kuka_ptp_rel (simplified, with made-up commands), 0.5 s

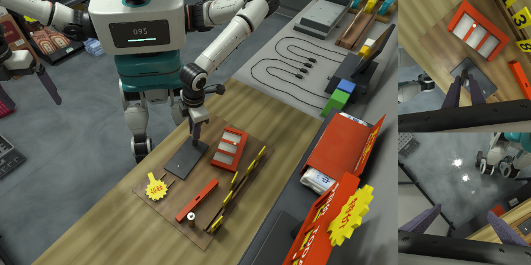R joints -14 129 29 106 -50 89 -149, 382 -335 260, 0 0 -100, 0 100 0, 128. L joints 127 28 -131 103 -61 65 162, 449 152 100, 0 0 -100, 97 26 0, 21. Torso joints 294. Base. Camera 969 95 796, -60 8 -80, 14 99 0

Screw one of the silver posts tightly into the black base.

L: PTP_REL {A1 -0.86, A2 -0.20, A3 -0.45, A4 0.15, A5 -0.78, A6 -1.01, A7 0.38}
L: GRIP(15.1)
